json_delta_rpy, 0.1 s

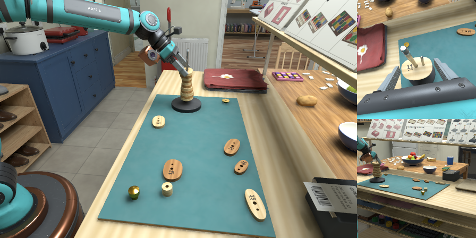R 792 278 179, 67 -11 -73, -16 -99 0, 88. Camera 717 -580 461, 5 85 -52, 100 -5 0

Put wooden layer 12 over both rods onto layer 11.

{"arm": {"position": {"x": -10.9, "y": -9.2, "z": 7.9}, "rotation": {"roll": 0.2, "pitch": 0.3, "yaw": -1.8}}}
